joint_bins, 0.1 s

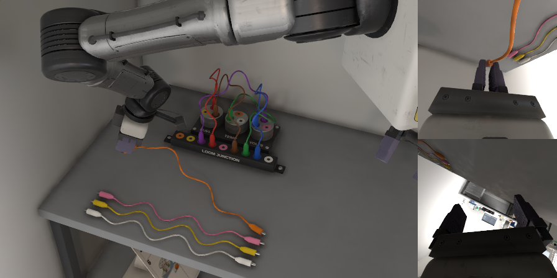R joints -31 5 -15 124 41 -103 33, 126 -67 983, -36 61 -71, -31 -79 -53, 94. L joints 58 60 -109 92 42 -57 -49, 415 462 937, 13 34 -93, -94 34 -1, 11. Torso joints 681. Base. Camera -582 568 1827, 71 -22 -66, -29 -96 0

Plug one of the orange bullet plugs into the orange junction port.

128 128 128 128 128 128 128 255 129 126 134 123 150 132 122 0 128 128 128 128
